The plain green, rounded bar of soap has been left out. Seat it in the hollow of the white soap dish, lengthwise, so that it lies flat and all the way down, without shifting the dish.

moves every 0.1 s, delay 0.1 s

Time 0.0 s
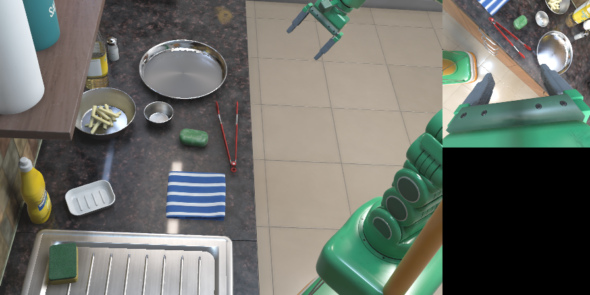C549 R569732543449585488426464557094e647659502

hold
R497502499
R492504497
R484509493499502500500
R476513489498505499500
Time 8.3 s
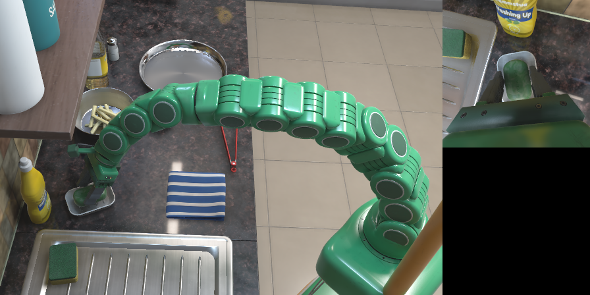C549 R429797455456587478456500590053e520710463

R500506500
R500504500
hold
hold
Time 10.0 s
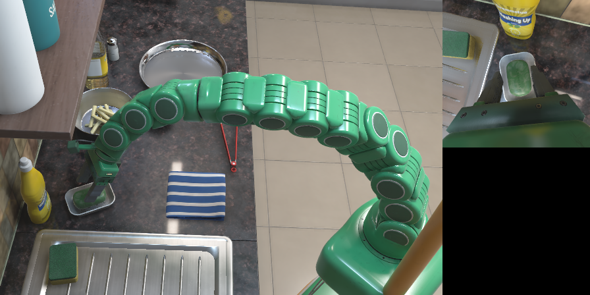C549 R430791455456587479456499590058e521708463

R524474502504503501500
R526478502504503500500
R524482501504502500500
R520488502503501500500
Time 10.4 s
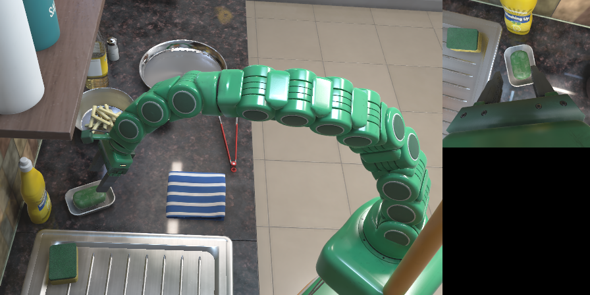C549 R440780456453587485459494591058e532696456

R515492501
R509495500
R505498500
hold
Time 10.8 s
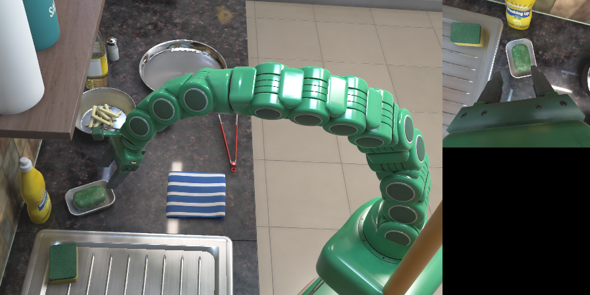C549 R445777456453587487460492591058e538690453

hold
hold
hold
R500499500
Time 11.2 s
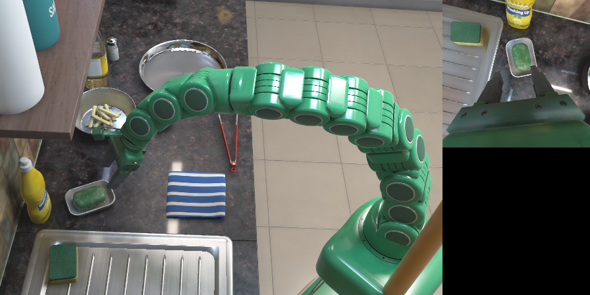C549 R445777456453588487460492591058e538690452

hold
hold
R500500500
hold
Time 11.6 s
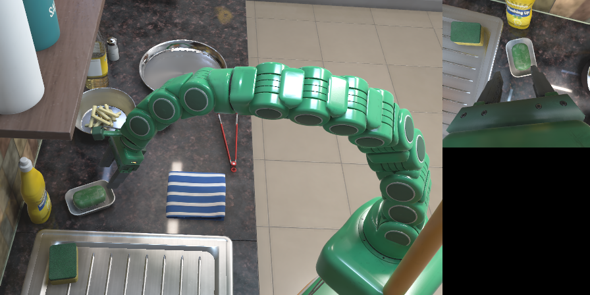C549 R445777456453588487460492591058e538690452

done
